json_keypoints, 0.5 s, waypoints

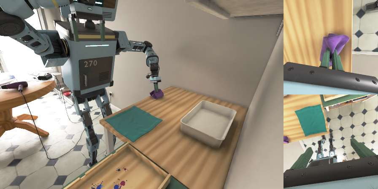R 391 -183 492, 0 0 -100, 0 -100 0, 110. L 349 403 65, 30 -11 -95, -89 32 -32, 8. Base. Camera 968 -487 510, -61 68 -41, 74 67 2
{"right": {"points": [390.5, -183.3, 612.4, 390.7, -118.0, 492.6, 390.9, -248.0, 492.2]}, "left": {"points": [312.5, 416.7, 178.5, 336.1, 407.5, 60.4, 361.3, 398.4, 69.5]}, "base": [0.0, 0.0, 0.000]}

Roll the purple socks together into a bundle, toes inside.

{"right": {"points": [391.2, -183.2, 612.0, 391.4, -118.0, 492.1, 391.6, -248.0, 491.9]}, "left": {"points": [282.5, 422.4, 157.9, 320.9, 408.3, 44.6, 337.6, 401.2, 53.0]}}
